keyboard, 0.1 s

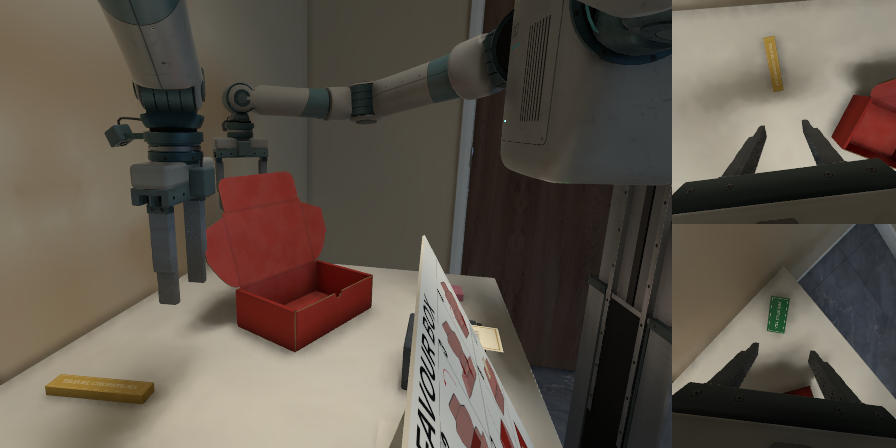R -236 204 1074, 1 100 -1, 90 0 43, 92. L -202 214 540, 0 100 0, 14 0 99, 66. Base. Camera 393, 0 23 97, 100 -2 0

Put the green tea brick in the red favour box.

R> a8 f20 w8
